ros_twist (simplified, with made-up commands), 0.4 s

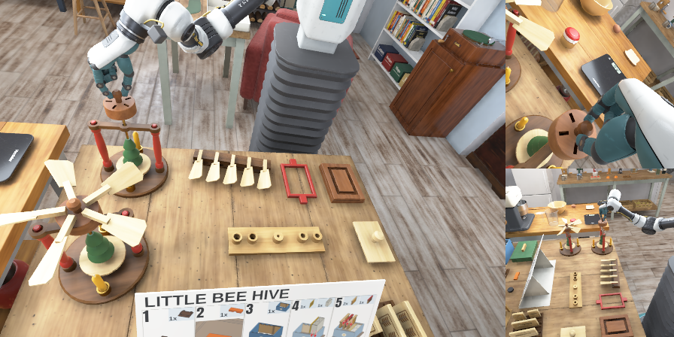R 490 -571 300, 0 0 -100, 52 -85 0, 7, tips 16 32 124, 16 61 125, 7 45 63, -10 43 56, -22 42 51. Base. Camera 1049 -298 714, -67 11 -74, -2 99 17

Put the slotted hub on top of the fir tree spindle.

twist: {linear: {x: -0.001, y: 0.001, z: -0.026}, angular: {x: -0.02, y: 0.00, z: -0.12}}
gripper: {position: 0.000}
thumb: {thumb_x: 0.000, thumb_y: 0.000, thumb_z: 0.000}
index: {index_x: 0.000, index_y: 0.000, index_z: 0.000}
middle: {middle_x: 0.000, middle_y: 0.000, middle_z: 0.000}
ring: {ring_x: 0.000, ring_y: 0.000, ring_z: 0.000}
little: {little_x: 0.000, little_y: 0.000, little_z: 0.000}
cmd_vel: {linear: {x: 0.000, y: 0.000}, angular: {z: 0.000}}
